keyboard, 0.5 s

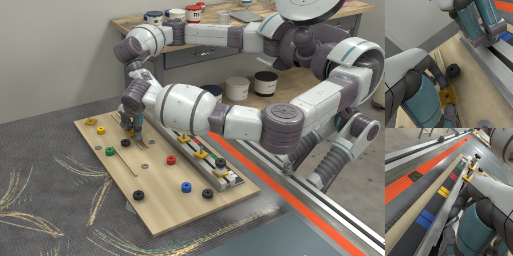R -139 760 1375, 3 100 -6, 60 -7 -80, 10, tips 24 37 133, 26 79 135, 9 55 92. L -208 790 1260, -2 100 3, 51 4 -86, 24, tips 24 -27 134, 25 -88 136, 9 -56 80. Base. Camera 806, 0 52 86, 100 -1 0

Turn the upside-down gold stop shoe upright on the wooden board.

R> x1 L> r12 z15 thumb -3 9 4 index -1 -3 3 middle 0 1 10
